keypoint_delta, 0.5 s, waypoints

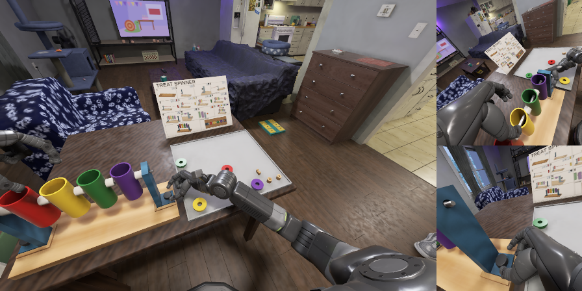R -161 526 323, -75 58 -31, -38 0 92, 24, tips 13 18 124, 15 71 125, 6 43 74, -10 40 66, -22 39 60. L -392 286 218, 24 97 -1, -23 5 -97, 60, tips 15 -9 125, 24 -84 126, 6 -85 126, -10 -40 66, -22 -39 60. Base. Head -21 37. Camera 579, 2 67 74, 100 -3 0

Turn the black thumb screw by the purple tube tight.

R501501473499499505502499497t502505500i500501500m500500500r500500500l501501499 L499500500498501495500501503t500500500i500500500m500500500r500500500l500500500 B500500501
